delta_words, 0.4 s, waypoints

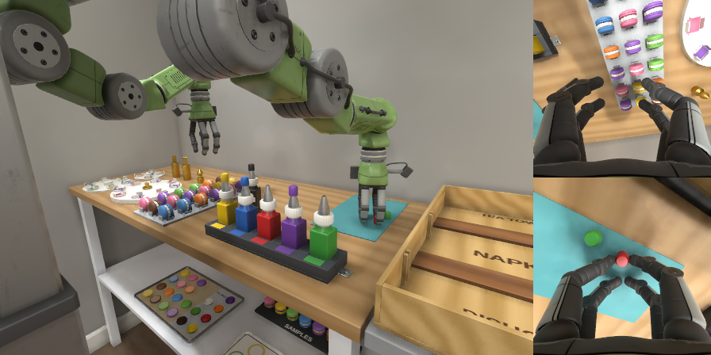R 258 289 665, 0 100 0, -23 0 -97, 17, tips 19 -16 147, 18 17 146, -18 11 146, -18 -8 147. L -205 124 883, 0 100 0, -58 0 81, 52, tips 19 34 146, 18 -34 146, -18 -34 146, -18 34 146. Base. Camera 1170, -1 25 97, 100 4 0

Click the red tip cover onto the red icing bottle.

R right 0 close 16t500505498i500496498m500493498r500508497 L right 0 open 1t500501500i500500500m500500500r500501500 B500500500
